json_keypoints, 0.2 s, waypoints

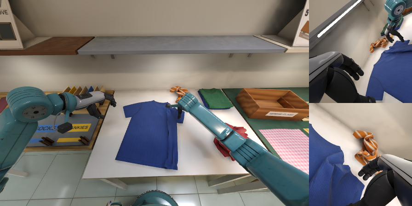R 578 -174 820, 0 0 -100, 94 -34 0, 71, tips 15 4 124, 21 90 126, 4 90 125. L 453 200 995, 21 -15 -96, -78 57 -26, 52, tips 15 -13 125, 21 -81 125, 4 -80 125. Base. Head -1 46. Camera 158 -1 1341, 70 -1 -72, -2 -100 0
{"right": {"points": [578.3, -174.4, 939.6, 535.2, -158.6, 819.8, 620.6, -189.3, 819.4], "thumb": [14.7, 4.0, 124.3], "index": [21.2, 89.6, 125.7], "middle": [4.3, 89.8, 125.0]}, "left": {"points": [427.7, 218.0, 1110.4, 425.2, 220.4, 985.1, 481.4, 179.1, 1004.1], "thumb": [15.3, -13.2, 124.5], "index": [20.8, -80.7, 124.9], "middle": [4.1, -80.3, 125.4]}, "base": [0.0, 0.0, 0.000], "head": [-0.017, 0.800]}

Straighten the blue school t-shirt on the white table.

{"right": {"points": [575.1, -171.8, 920.5, 532.5, -154.0, 800.8, 616.8, -188.3, 800.3], "thumb": [14.7, 3.8, 124.3], "index": [21.1, 89.8, 125.7], "middle": [4.3, 90.0, 125.0]}, "left": {"points": [428.1, 218.3, 1110.2, 425.6, 220.6, 984.9, 481.9, 179.2, 1003.9], "thumb": [15.3, -12.8, 124.3], "index": [20.7, -81.3, 124.7], "middle": [4.0, -80.5, 125.5]}, "base": [-0.5, -0.4, 0.000]}
